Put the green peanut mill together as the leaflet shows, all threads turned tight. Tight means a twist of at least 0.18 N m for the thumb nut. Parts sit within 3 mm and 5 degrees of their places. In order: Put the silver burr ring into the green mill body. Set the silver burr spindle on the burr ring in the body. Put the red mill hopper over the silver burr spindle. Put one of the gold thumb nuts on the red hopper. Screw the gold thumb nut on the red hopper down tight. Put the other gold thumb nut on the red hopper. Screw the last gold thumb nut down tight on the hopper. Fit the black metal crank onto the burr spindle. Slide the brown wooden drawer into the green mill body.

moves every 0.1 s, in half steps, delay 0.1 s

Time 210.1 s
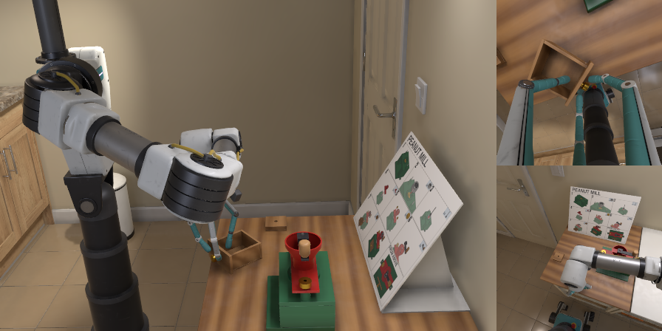C523 R470674541508599506419510442044t500471700i524514700m476514700e475585450

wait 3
Rt500506500i495497500m504497500
hold
Rt500506500i495497500m504497500
Rt500506500i495497500m505497500
Rt500506500i495497500m505498500
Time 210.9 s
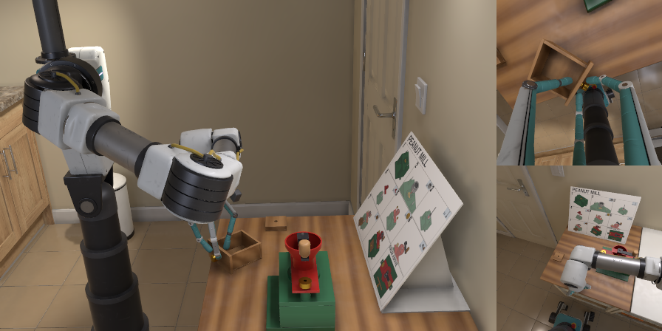C523 R470673541508599506419510442032t500478700i519511700m480511700e475585450

Rt500506500i495497500m505498500
Rt500506500i495497500m505497500
Rt500506500i495497500m504497500
Rt500506500i495497500m504497500
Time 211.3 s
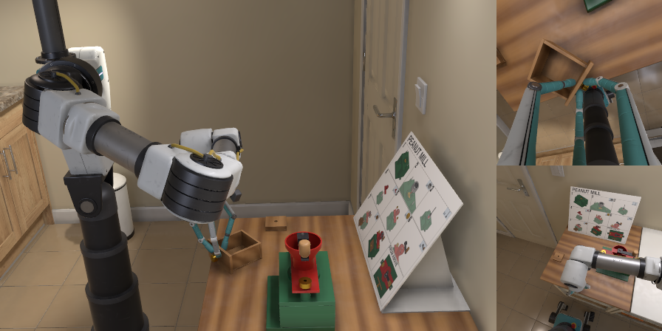C523 R470673541508599506419510442017t500486700i513507700m486508700e475585450

Rt500501500i499499500m505497500
Rt500500499
Rm505496499
Rm505496499
